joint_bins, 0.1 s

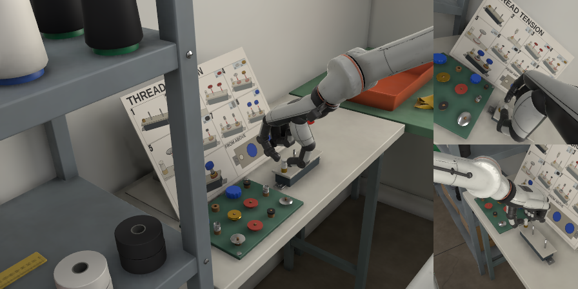R joints 0 -12 133 -1 23 -12, 540 29 58, 4 1 -100, 100 4 4, 9, tips 24 44 155, 26 85 157, 9 63 90, -14 60 81, -31 58 74. Torso joints 304. Base. Camera -41 831 656, 62 -62 -48, -72 -69 -5

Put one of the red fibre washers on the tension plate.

127 127 126 126 132 127 49 128 126 128 128 131 128 128 128 130 128 128 129 128 128 130 128 128 128 128
